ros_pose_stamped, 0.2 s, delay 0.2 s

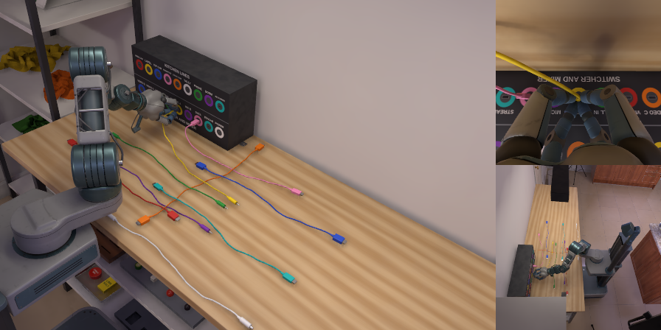R 709 204 74, 85 -3 -53, 40 70 60, 5, tips 0 -17 155, 17 0 156, 0 7 157, -9 0 157. Base. Camera -324 -940 1026, 63 48 -62, 64 -77 5
pose: {position: {x: 0.7089, y: 0.2040, z: 0.0738}, orientation: {x: 0.347, y: 0.803, z: 0.177, w: 0.451}}
gripper: {position: 0.0052}
thumb: {thumb_x: 0.0000, thumb_y: -0.0171, thumb_z: 0.1555}
index: {index_x: 0.0167, index_y: 0.0000, index_z: 0.1556}
middle: {middle_x: 0.0000, middle_y: 0.0071, middle_z: 0.1574}
ring: {ring_x: -0.0095, ring_y: 0.0000, ring_z: 0.1574}
base: {forward: 0.0000, left: 0.0000, turn_left: 0.000}

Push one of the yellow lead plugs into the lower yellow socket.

pose: {position: {x: 0.7122, y: 0.2042, z: 0.0719}, orientation: {x: 0.347, y: 0.800, z: 0.181, w: 0.454}}
gripper: {position: 0.0000}
thumb: {thumb_x: 0.0000, thumb_y: 0.0025, thumb_z: 0.1439}
index: {index_x: -0.0130, index_y: 0.0000, index_z: 0.1356}
middle: {middle_x: 0.0000, middle_y: -0.0266, middle_z: 0.1307}
ring: {ring_x: 0.0240, ring_y: 0.0000, ring_z: 0.1314}
base: {forward: 0.0001, left: 0.0000, turn_left: 0.000}
